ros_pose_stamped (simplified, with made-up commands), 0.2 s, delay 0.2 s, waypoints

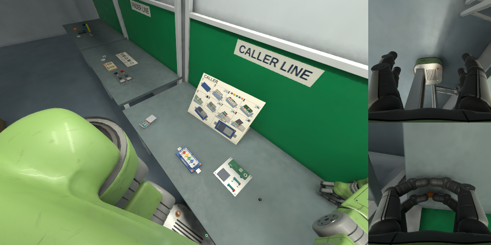R 573 -505 4, 7 -1 -100, 17 98 0, 0, tips 18 -7 131, 18 7 131, -18 12 131, -18 -11 131. L 61 596 96, 0 0 -100, 99 -11 0, 126, tips 18 74 147, 18 -74 147, -18 -74 147, -18 74 147. Base. Camera 97 40 746, 53 33 -78, 52 -85 0
right_pose: {position: {x: 0.5733, y: -0.5047, z: 0.0042}, orientation: {x: 0.087, y: 0.996, z: -0.004, w: 0.034}}
right_gripper: {position: 0.0000}
right_thumb: {thumb_x: 0.0184, thumb_y: -0.0074, thumb_z: 0.1307}
right_index: {index_x: 0.0184, index_y: 0.0069, index_z: 0.1308}
right_middle: {middle_x: -0.0184, middle_y: 0.0124, middle_z: 0.1313}
right_ring: {ring_x: -0.0184, ring_y: -0.0107, ring_z: 0.1313}
left_pose: {position: {x: 0.0613, y: 0.5962, z: 0.0960}, orientation: {x: 0.743, y: 0.669, z: -0.001, w: 0.000}}
left_gripper: {position: 0.1261}
left_thumb: {thumb_x: 0.0184, thumb_y: 0.0740, thumb_z: 0.1466}
left_index: {index_x: 0.0184, index_y: -0.0741, index_z: 0.1465}
left_middle: {middle_x: -0.0184, middle_y: -0.0741, middle_z: 0.1465}
left_ring: {ring_x: -0.0184, ring_y: 0.0741, ring_z: 0.1465}
base: {forward: 0.0000, left: 0.0000, turn_left: 0.000}

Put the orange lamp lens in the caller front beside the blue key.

right_pose: {position: {x: 0.5671, y: -0.4863, z: 0.0445}, orientation: {x: 0.083, y: 0.996, z: -0.004, w: 0.036}}
right_gripper: {position: 0.0005}
right_thumb: {thumb_x: 0.0184, thumb_y: -0.0074, thumb_z: 0.1297}
right_index: {index_x: 0.0184, index_y: 0.0036, index_z: 0.1294}
right_middle: {middle_x: -0.0184, middle_y: 0.0084, middle_z: 0.1293}
right_ring: {ring_x: -0.0184, ring_y: -0.0056, ring_z: 0.1290}
left_pose: {position: {x: 0.0618, y: 0.5967, z: 0.0957}, orientation: {x: 0.745, y: 0.667, z: 0.001, w: -0.001}}
base: {forward: 0.0003, left: -0.0004, turn_left: 0.000}
